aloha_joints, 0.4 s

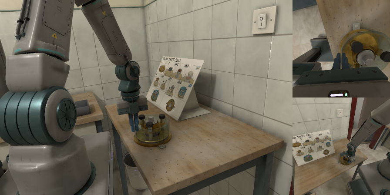R joints -74 23 -22 137 21 23 118, 260 274 53, 0 0 -100, 100 10 0, 5. Torso joints 548. Base. Camera 225 -374 372, 13 95 -30, 98 -17 -9
[-1.288, 0.403, -0.385, 2.385, 0.370, 0.409, 2.063, 0.04, 0.548, 0.000, 0.000, 0.000]

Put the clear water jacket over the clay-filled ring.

[-1.287, 0.403, -0.384, 2.384, 0.370, 0.409, 2.063, 0.16, 0.548, 0.000, 0.000, 0.000]
